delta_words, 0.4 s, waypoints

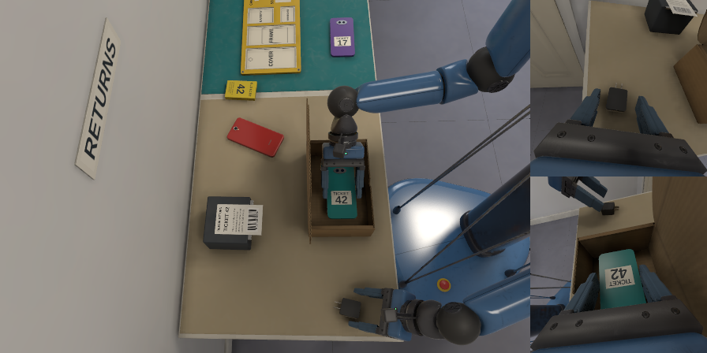R 109 972 356, -2 67 -74, -100 0 2, 71. L 130 991 82, -72 67 18, 24 0 97, 63. Base. Camera 1038, -8 92 38, 100 8 0

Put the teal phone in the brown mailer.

R left 1 down 40 away 1 open 13 L left 16 down 25 away 4 tipaway 0 close 40 B500500500
